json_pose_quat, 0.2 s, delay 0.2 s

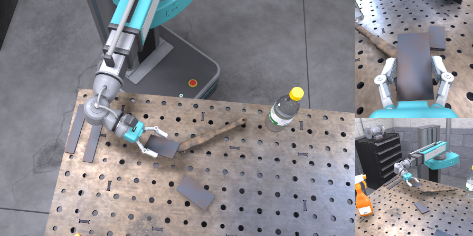R 476 -476 78, 93 25 -27, 26 -97 0, 50. Camera 694 -658 956, -25 29 -92, 76 65 0
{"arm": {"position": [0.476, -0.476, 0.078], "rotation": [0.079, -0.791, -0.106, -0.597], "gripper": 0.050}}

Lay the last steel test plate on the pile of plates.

{"arm": {"position": [0.572, -0.494, 0.076], "rotation": [0.036, -0.800, -0.048, -0.597], "gripper": 0.035}}
